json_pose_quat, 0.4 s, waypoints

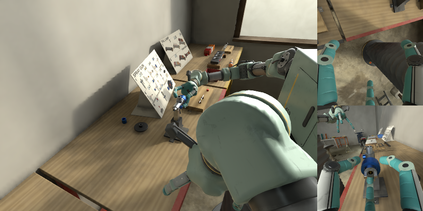R 451 -273 166, 24 97 1, 78 -19 -60, 50, tips 0 -33 146, 29 17 146, -28 16 147. L 357 228 291, 10 -37 -92, -2 -93 37, 142, tips 0 82 147, 71 -41 147, -71 -41 147. Base. Camera 383 470 644, 20 -80 -57, -98 -21 -6
{"right": {"position": [0.451, -0.273, 0.166], "rotation": [0.591, -0.663, -0.235, -0.394], "gripper": 0.050, "thumb": [0.000, -0.033, 0.146], "index": [0.029, 0.017, 0.146], "middle": [-0.028, 0.016, 0.147]}, "left": {"position": [0.357, 0.228, 0.291], "rotation": [0.191, 0.980, 0.001, 0.051], "gripper": 0.142, "thumb": [0.000, 0.082, 0.147], "index": [0.071, -0.041, 0.147], "middle": [-0.071, -0.041, 0.147]}, "base": [0.000, 0.000, 0.000]}

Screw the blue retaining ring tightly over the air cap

{"right": {"position": [0.451, -0.275, 0.165], "rotation": [0.551, -0.642, -0.287, -0.449], "gripper": 0.049, "index": [0.028, 0.016, 0.146], "middle": [-0.029, 0.016, 0.146]}, "left": {"rotation": [0.190, 0.980, -0.001, 0.052]}, "base": [0.000, 0.000, -0.001]}
